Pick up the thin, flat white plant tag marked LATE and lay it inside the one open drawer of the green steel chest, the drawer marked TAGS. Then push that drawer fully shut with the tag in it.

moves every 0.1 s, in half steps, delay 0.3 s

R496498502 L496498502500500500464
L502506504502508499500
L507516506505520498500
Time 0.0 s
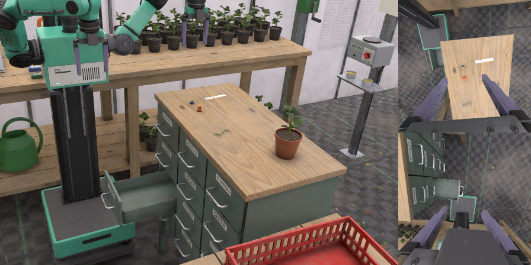C530 R416637582500600500410500456080e346592593 L502628645499600500590501544080e459594700

R498500501 L513530509509534496500
L521542512514548496500
L524550515515556495500
L527552516517558494500e521524508
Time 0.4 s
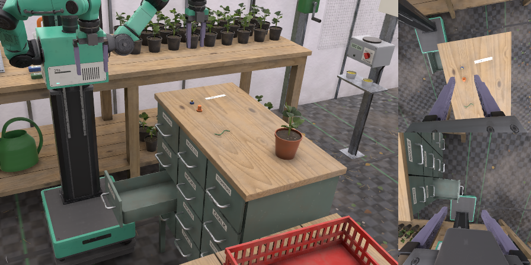C530 R416637582500600500410500456080e346592593 L503631646500600503594499535044e460595700

L526552514516560493500e509512505
L526552514516560493500e502506505
L526552514515560495500e506514508
L528552514515560495500e512522512
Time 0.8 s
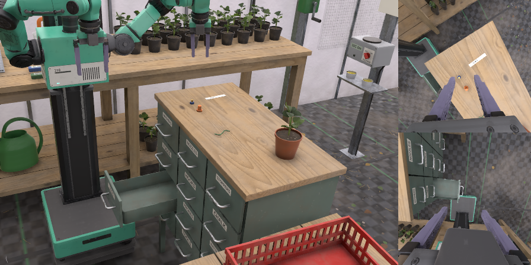C530 R416637582500600500410500456080e346592593 L509642649507599513600494495044e465601701

L533556516516560493500e513526514
L536560517516560493500e511526515
L538564516515558495500e509524516
L542568516515554495500e511528515
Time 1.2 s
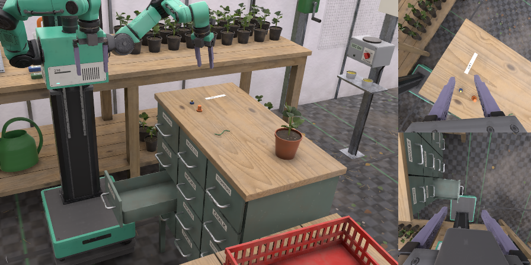C530 R416637582500600500410500456080e346592593 L516654651518597519587494451044e466604703

L538560516511544495500e509524511
L530546513507528497500
L517526508503514497500
L504510505501506497500
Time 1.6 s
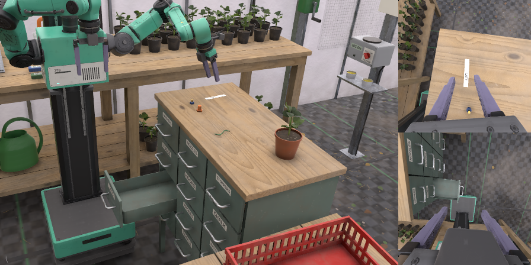C530 R416637582500600500410500456080e346592593 L525669655529594520560499420044e469609707

hold
hold
L498496501
hold
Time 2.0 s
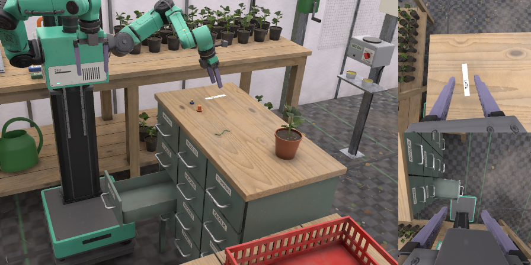C530 R416637582500600500410500456080e346592593 L528674656532593519551500414044e469611708

L498504501500500500484
L497524499
L497544499
L499548498
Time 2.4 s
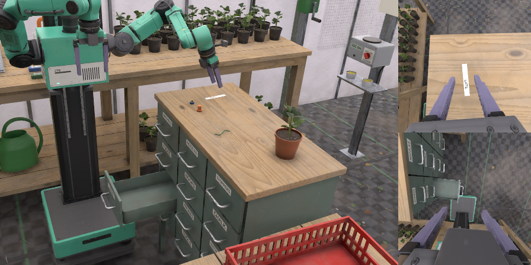C530 R416637582500600500410500456080e346592593 L529674656532593519551500414044e469611708

L500542500
L498532501
L496524500
hold
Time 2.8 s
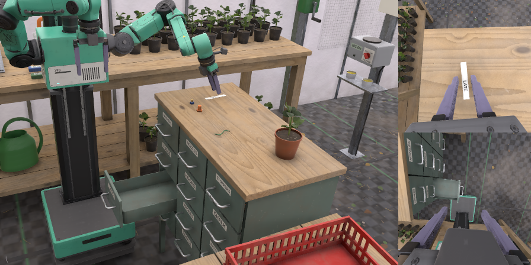C530 R416637582500600500410500456080e346592593 L529683656532593519551500414028e471613707

L496502502
hold
hold
L498502501
